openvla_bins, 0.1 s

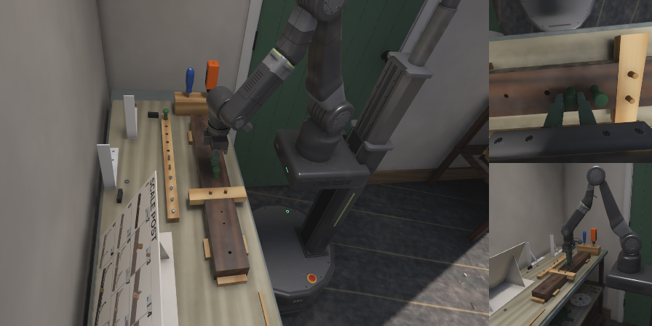R -99 -13 1102, -17 70 69, 21 71 -67, 20. Base. Camera 871, 17 -70 -69

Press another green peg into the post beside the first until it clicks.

128 128 128 128 128 128 79 128 128 128
